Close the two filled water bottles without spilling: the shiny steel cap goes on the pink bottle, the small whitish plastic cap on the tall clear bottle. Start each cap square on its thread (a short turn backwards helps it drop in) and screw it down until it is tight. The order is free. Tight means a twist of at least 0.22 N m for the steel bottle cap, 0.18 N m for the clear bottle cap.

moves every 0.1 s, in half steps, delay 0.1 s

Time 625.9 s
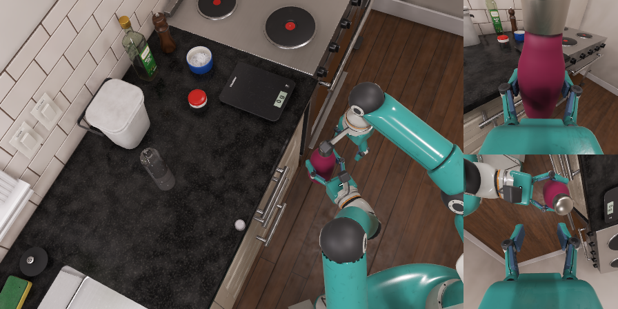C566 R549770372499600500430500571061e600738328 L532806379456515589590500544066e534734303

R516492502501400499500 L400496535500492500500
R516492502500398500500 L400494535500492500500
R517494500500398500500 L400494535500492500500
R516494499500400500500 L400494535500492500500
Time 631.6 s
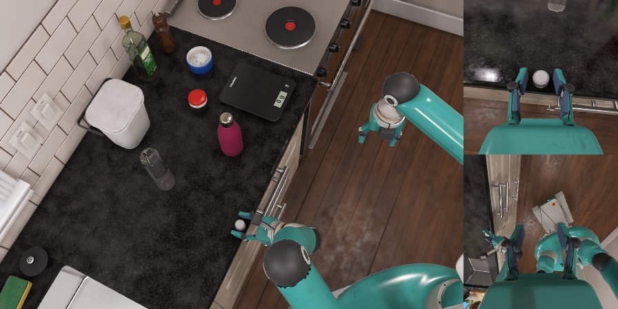C566 R566766374500600500599500484061e615730327 L475831338420550532537500593048e505736293

L500498500500500500460
L499498499500500500460
L500498497500500500469
L501496499
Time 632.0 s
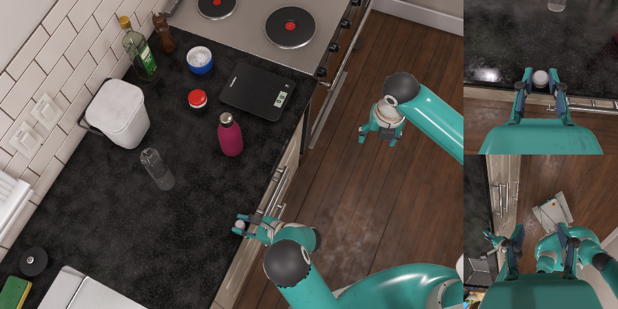C566 R566766375500600500599500484061e615730327 L475831338420550532537500593030e505736293

hold
hold
hold
L500486500
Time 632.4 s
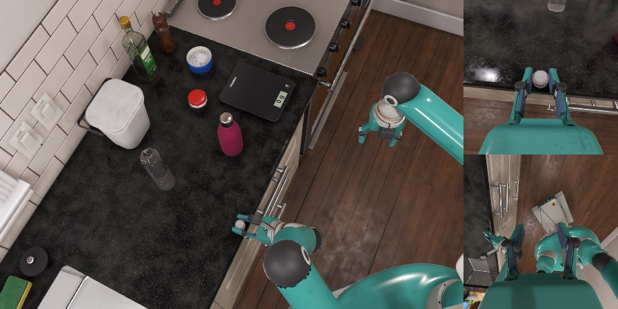C566 R566766375500600500599500484061e615730327 L475831338420550532537500593029e505736292

L499470499
L496446501
L489426505500502500500
L474412514500504500500
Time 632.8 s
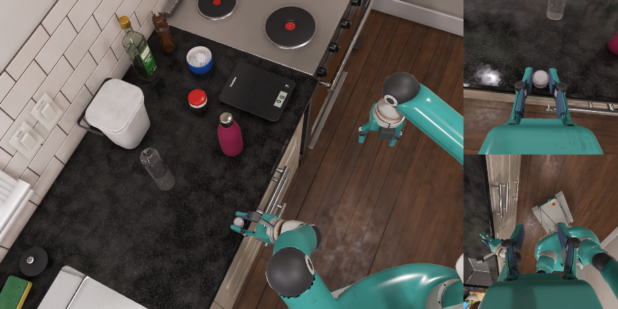C566 R566766375500600500599500484061e615730327 L474823338420550532537500593029e507732287

L463408522500506500500
L457408525500506500500
L454406525501506501500
L456406526501506501500
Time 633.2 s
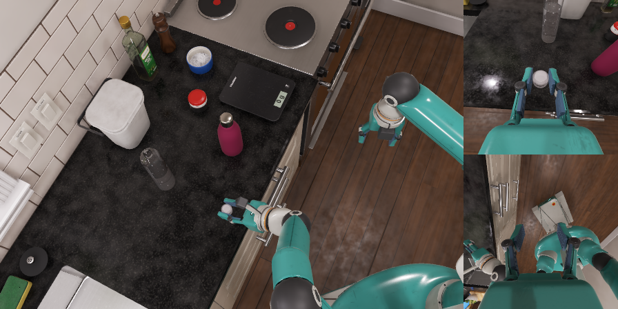C566 R566766375500600500599500484061e615730327 L466804343421550535541500591029e508725272

L456408526500506500500
L453408526500506500500
L451410528501506501500
L450412529501506501500
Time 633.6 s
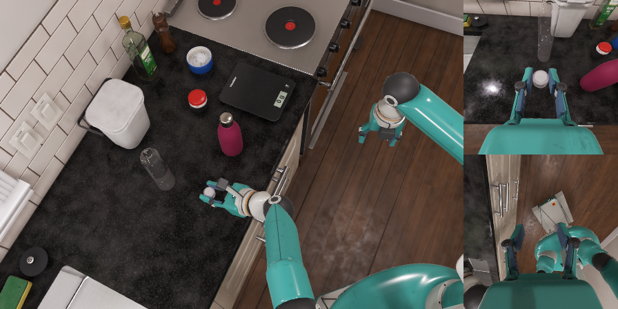C566 R566766374500600500599500484061e615730327 L456784349423551539545500589029e509723263

L446416530500508500500
L439422534499508501500
L431432539500508503500
L426446544501506501500
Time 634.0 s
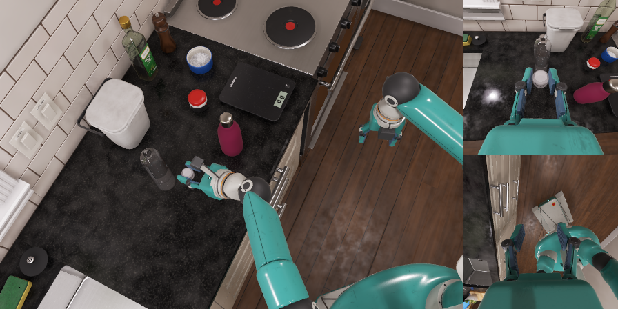C566 R566766374500600500599501484061e615730326 L444767357425551543549500587029e508723264

L419462548501506501500
L414486550500506503500
L413504551500506503500
L417512547501506501500
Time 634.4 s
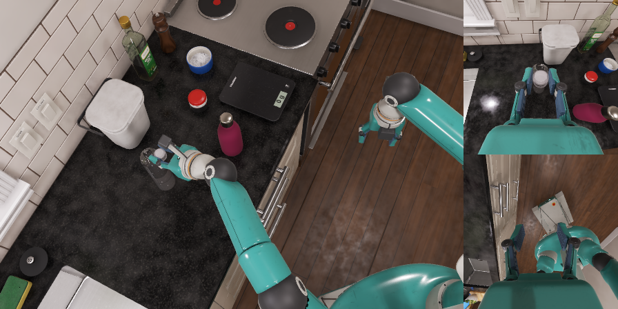C566 R566766374499600500599501484061e615730326 L426761368427551546553500585029e502729275

L430514540
L450510529501504501500
L469508516
L487504507
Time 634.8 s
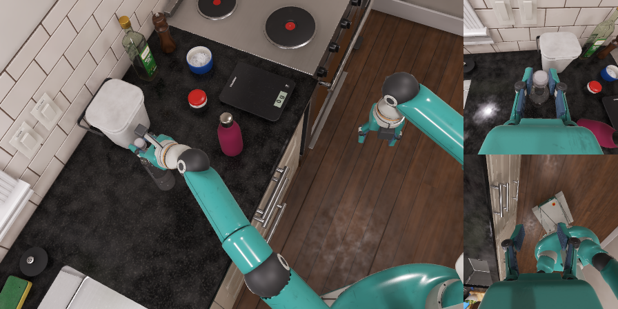C566 R566766375500600500599500484061e615730326 L413764376428550549556499583029e495740288

L497500500
hold
hold
L506504494
L513512490
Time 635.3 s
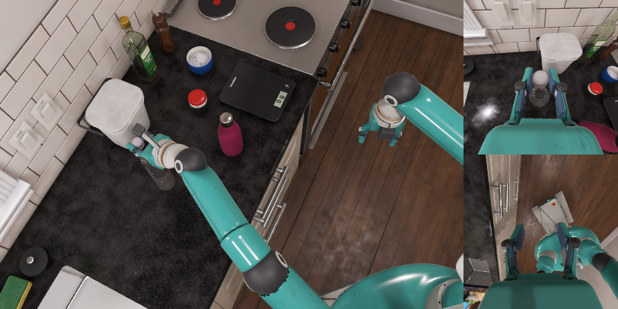C566 R566766375500600500599500484061e615730327 L412764377428550549556500583029e494742289

L520520486
L520524486499500499500
L513522490
L504518496
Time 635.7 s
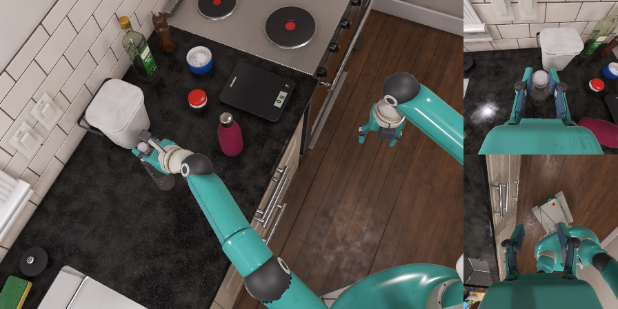C566 R566766374500600500599500484061e615730327 L415769375428550549556500583029e495739285

L501514499
L500508500
hold
hold
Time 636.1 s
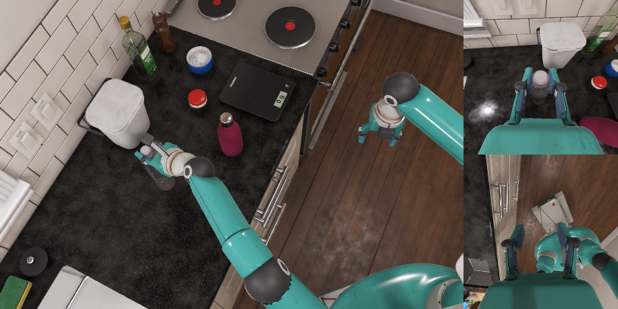C566 R566766375500600500599500484061e615730327 L415772374428550548556500583029e495739285

L501498499
hold
hold
L501498499500486500500
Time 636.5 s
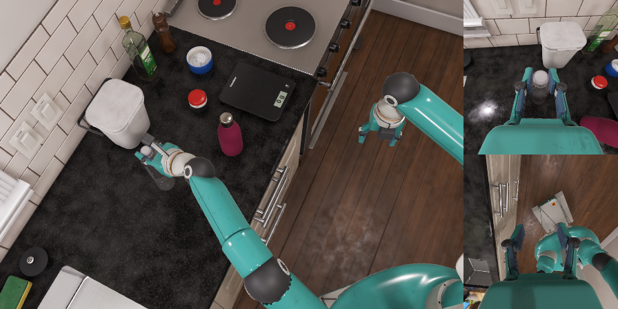C566 R566766375500600500599500484061e615730327 L416773374429551548556500583029e495739285

L501500499500472500500
L500500500499468501500
L500500500500470503500
L499502499501480501500
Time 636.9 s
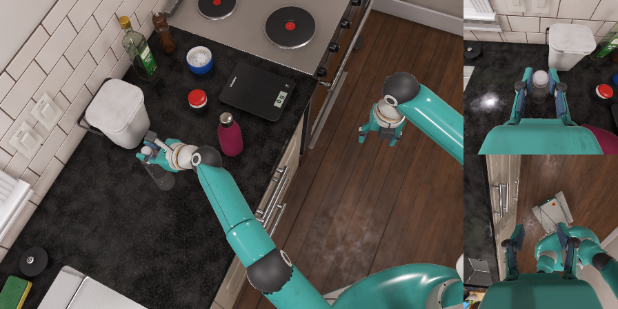C566 R566766375500600500599500484061e615730327 L416773374421551534540500592029e496741290

L501504499500494500500
L500502497500512500500
L500500497500526500500
L500500497500532500500
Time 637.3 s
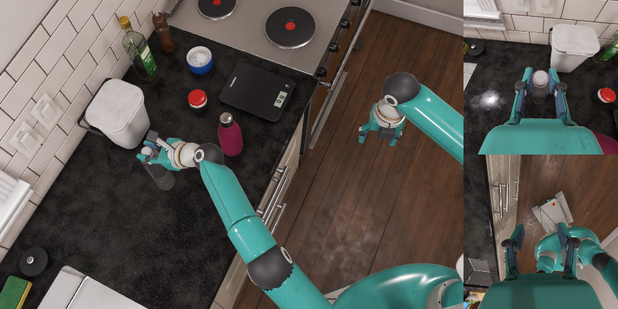C566 R566766375500600500599500484061e615730327 L416774374421550535540500592029e496742292

L500500497500532500535
L500500497500520500500
hold
hold
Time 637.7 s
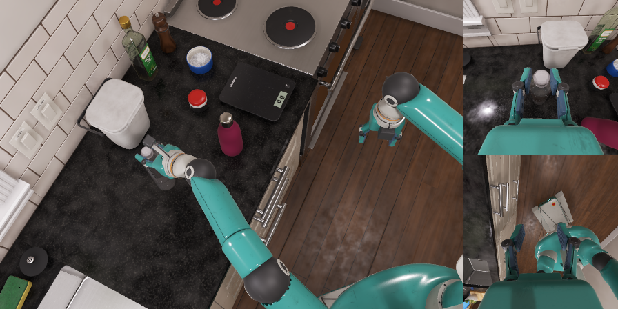C566 R566766374500600500599500484061e615730327 L415775374428550548556500583040e495739285

hold
hold
hold
hold
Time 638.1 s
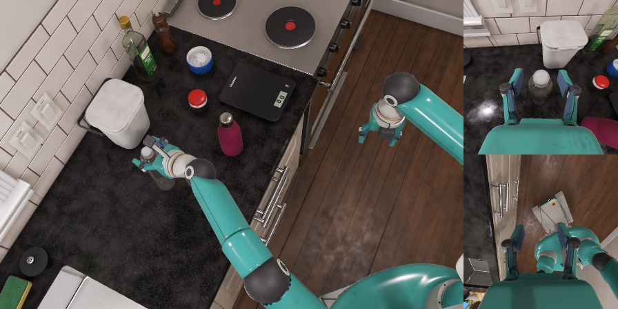C566 R566766374500600500599500484061e615730327 L416774374428550548556500583064e495739285

L501506499501500504526
L500516497504498507500
L501530496507496513500
L503542497511494517500
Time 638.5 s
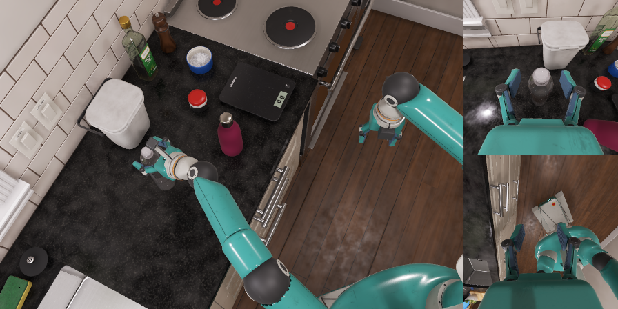C566 R566766374500600500599500484061e615730327 L415777374426546548555500584079e495738284

L501554499512494521500
L497562500514494523500
L493566504515494524500
L489568508515496524500
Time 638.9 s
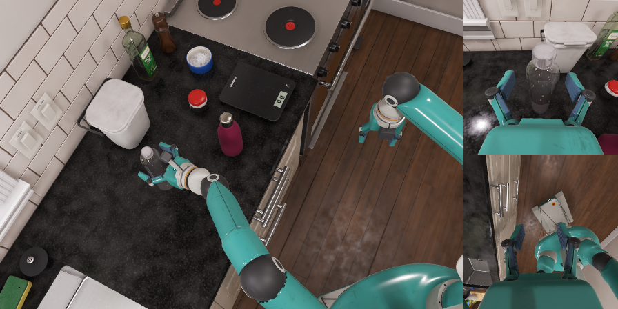C566 R566766374500600500599500484061e615730327 L415790374418530548551501586090e493741286

L487560510511496520500
L490542507508498514500
L494522503506498509500
hold
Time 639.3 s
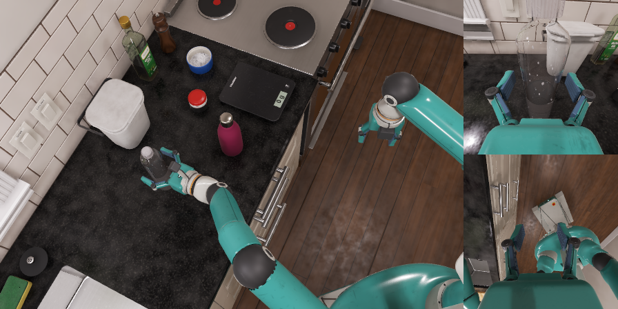C566 R566766375500600500599500484061e615730326 L413802376414515548549500587090e488751293

L499496499
hold
L500498497500500500460
L501498499500500500460
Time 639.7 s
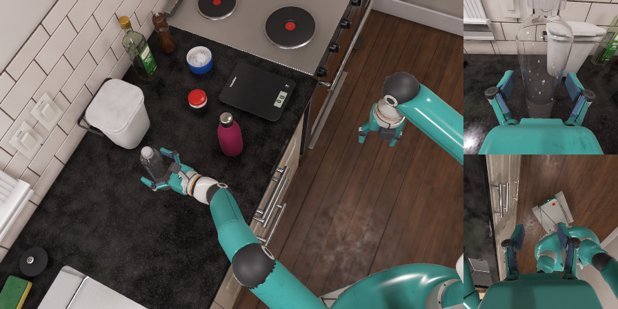C566 R566766375500600500599500484061e615730327 L413802376413514548548500588090e488753294

L501496499500500500460
hold
L500496500500500500460
L500498500500500500460
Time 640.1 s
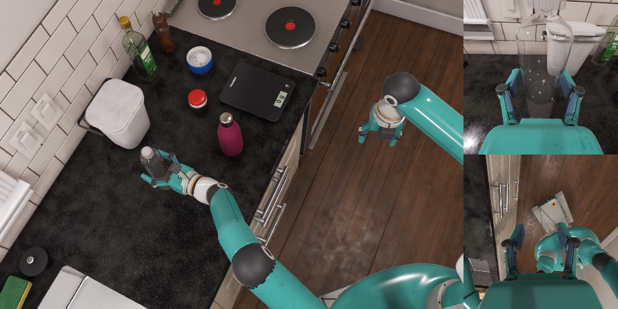C566 R566766375500600500599500484061e615730327 L413802376413514548548500588065e488752294

L501498499500500500460
L500498497500500500490
L500498497500500500490
L500498497500500500490
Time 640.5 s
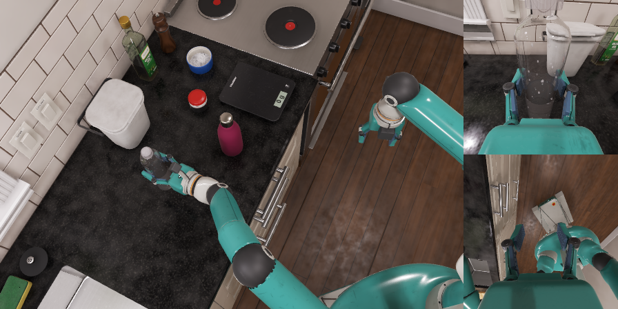C566 R566766375500600500599500484061e615730327 L413802376413514548548501588057e488753294

hold
hold
hold
hold
